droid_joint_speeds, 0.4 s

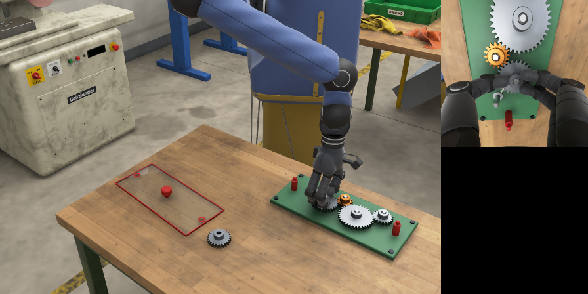R joints 113 9 -118 103 -63 13 -147, 727 76 913, 8 -2 -100, 85 -52 8, 19, tips 0 -21 158, 15 20 160, -15 20 160. Torso joints 638. Base. Camera 1773 -28 1754, -83 -15 -54, -15 99 -4

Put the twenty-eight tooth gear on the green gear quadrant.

[0.09, 0.05, 0.05, 0.06, -0.03, 0.01, 0.02, 0.75, 0.000, -0.026, 0.004, 0.000, 0.024, 0.001, 0.000, 0.024, 0.001, 0.000, 0.000, 0.000, 0.000]
